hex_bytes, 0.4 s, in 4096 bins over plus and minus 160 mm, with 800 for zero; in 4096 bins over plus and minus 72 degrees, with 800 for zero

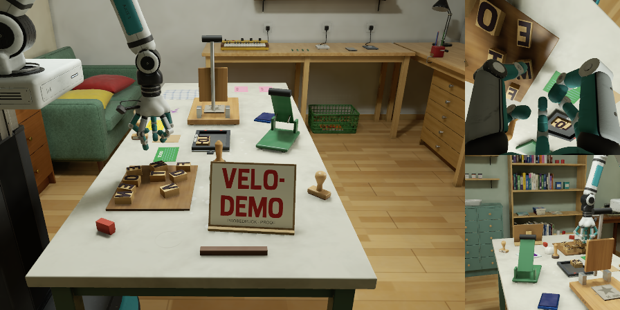R -248 463 1171, 0 100 1, 40 -1 92, 49, tips 0 -54 147, 25 -8 109, 13 18 146, -13 18 147, -25 -8 108. Base. Camera 558, 0 40 91, 100 0 0

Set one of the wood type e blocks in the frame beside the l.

86948A8A07FA7F8C2AAFA800800800800800800800800800800800800800800800800800800
